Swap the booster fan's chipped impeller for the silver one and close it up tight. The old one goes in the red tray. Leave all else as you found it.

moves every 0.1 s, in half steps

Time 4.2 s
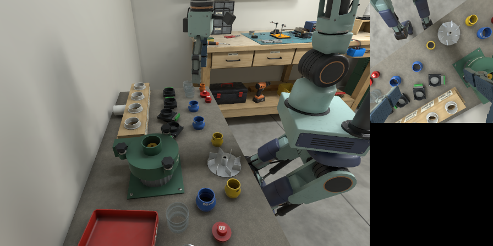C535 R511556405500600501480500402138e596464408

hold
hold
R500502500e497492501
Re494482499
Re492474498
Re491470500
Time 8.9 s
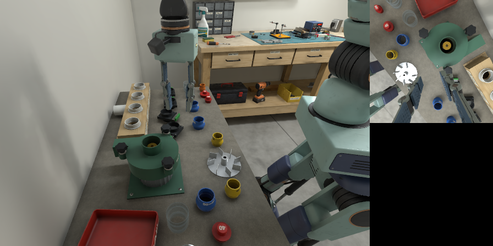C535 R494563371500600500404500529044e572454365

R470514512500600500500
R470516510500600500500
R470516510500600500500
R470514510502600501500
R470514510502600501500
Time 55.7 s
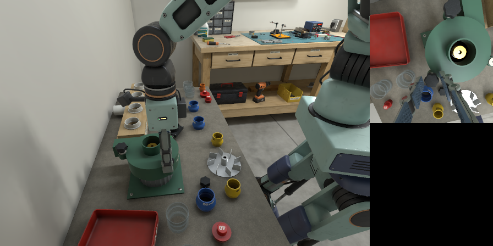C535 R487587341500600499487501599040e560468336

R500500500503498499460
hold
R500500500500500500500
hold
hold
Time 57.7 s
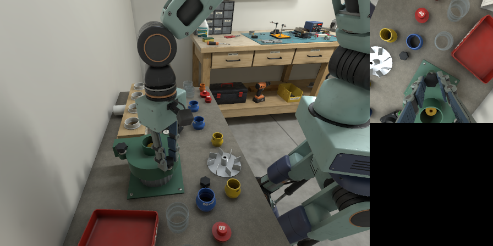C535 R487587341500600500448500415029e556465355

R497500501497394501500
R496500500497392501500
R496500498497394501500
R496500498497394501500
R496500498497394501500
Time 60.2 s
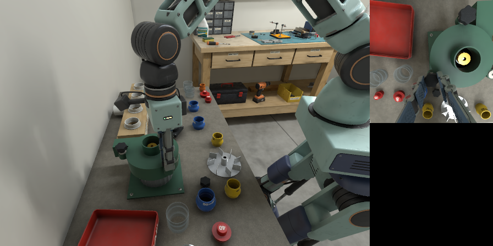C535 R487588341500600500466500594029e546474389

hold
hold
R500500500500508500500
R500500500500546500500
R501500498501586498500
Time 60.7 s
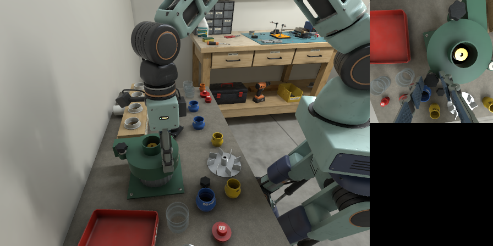C535 R487588341500600500489500599040e547474388

R501500498501604498500
R498500499500606500500
R500500500501606498500
R500500500501608498500
R500500500503606499500
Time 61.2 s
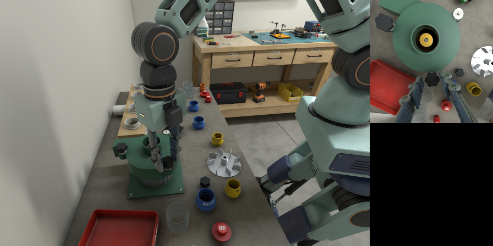C535 R487588341500600500572500569040e549469379

R502500501503606499500
R500500500500606500500
R500500500500606500500
R500500500501608498500
R500500500501606498500
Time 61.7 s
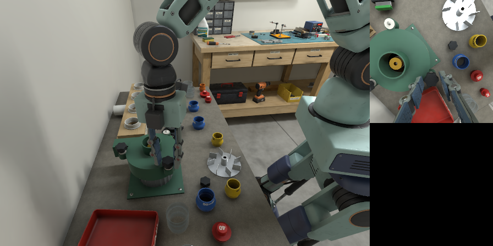C535 R487588341500600500597500475040e552467370

R500498500502604501500
R500498500502608501500
R500500500501608498500
R500500500501608498500
R500500500500606500500
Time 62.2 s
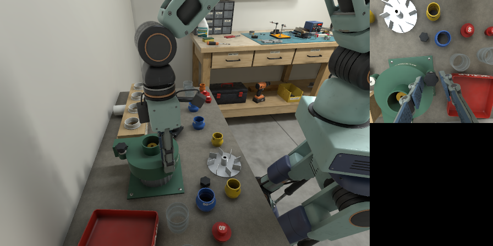C535 R487587341500600500520500402040e554465362

R500500500500606500500
R500500500500606500500
R500500500501606498500
R500500500501606498500
R500500500500606500500
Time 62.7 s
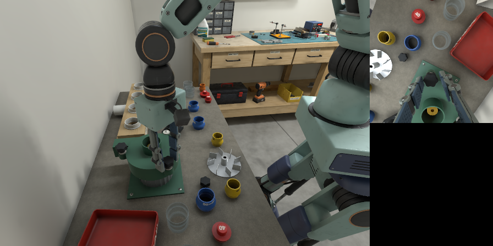C535 R487587341500600500427500431040e556465354

R500500500500606500500
R500500500501606498500
R500502500501606498500
R500500500503606499500
R500500500502606501500
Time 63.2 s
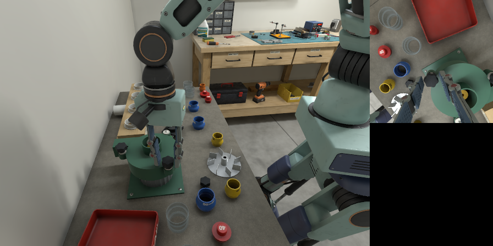C535 R487587341500600500403500525040e558466346

R500500500500606500500
R500500500500606500500
R499500502501608498500
R500500500501606498500
R500500500503598499500
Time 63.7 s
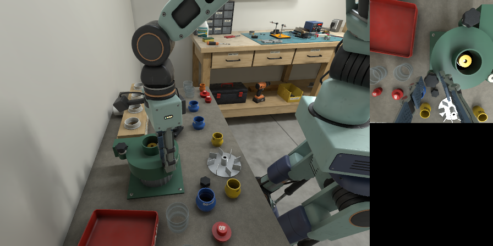C535 R487587341500600500469500595040e559468338

R500500500502562501500
hold
R501500503500502500500
hold
R500500500
hold
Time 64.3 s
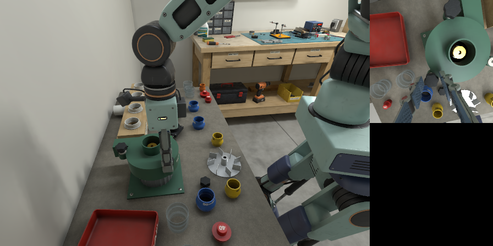C535 R487587341500600500487500599040e560469336

R500500500500500500460
hold
hold
hold
hold
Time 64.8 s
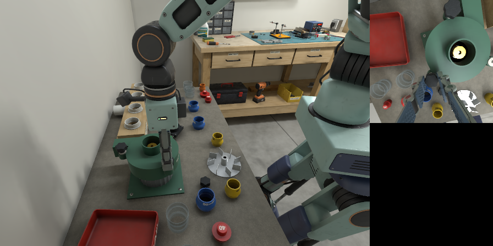C535 R487587341500600500487500599029e560469336

hold
R500500500500476500500
R500500500500432500500
R500500500500402500500
R500500500500394500500
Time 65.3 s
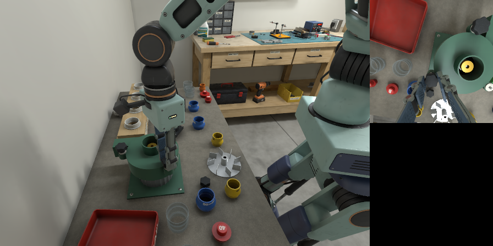C535 R487587341500600500438500578029e559467339

R500500500500396500500
R500500500497394501500
R499500502497392501500
R499500502497394501500
R499500502500394500500
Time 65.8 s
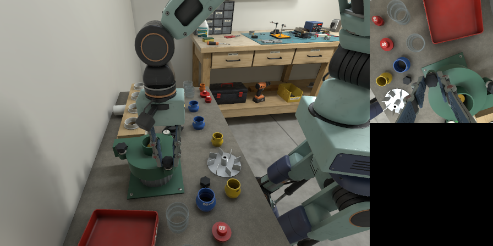C535 R487587341500600500401500489029e558466348

R497500501500392500500
R497500501497394501500
R497500501497394501500
R497500501499394502500
R497500501499394502500
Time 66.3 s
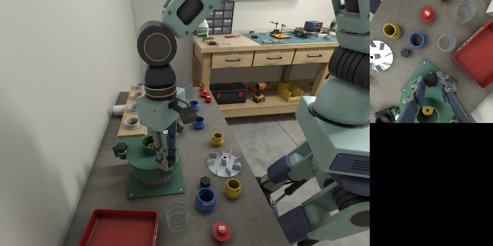C535 R487587341500600501457501410029e556465355

R497500501497394501500
R496500500497392501500
R496500498497394501500
R496500498497394501500
R496502498497394501500
